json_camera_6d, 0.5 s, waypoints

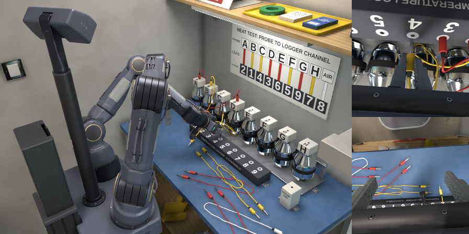R -61 -6 1290, 5 84 53, -55 -42 72, 110. L 213 65 1596, 65 34 68, -53 -43 73, 12. Base. Camera 1030, -5 -84 -54
{"right": {"position": [-0.061, -0.006, 1.290], "rotation": [-0.834, 0.328, -0.444, -0.550, -0.425, 0.719], "gripper": 0.110}, "left": {"position": [0.213, 0.065, 1.596], "rotation": [-0.541, 0.835, 0.101, -0.530, -0.432, 0.729], "gripper": 0.012}, "base": [0.000, 0.000, 0.000]}

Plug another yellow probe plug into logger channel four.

{"right": {"position": [-0.062, -0.006, 1.291], "rotation": [-0.834, 0.329, -0.444, -0.550, -0.426, 0.718], "gripper": 0.110}, "left": {"position": [0.214, 0.076, 1.604], "rotation": [-0.541, 0.835, 0.101, -0.531, -0.432, 0.729], "gripper": 0.000}, "base": [0.000, 0.000, 0.001]}
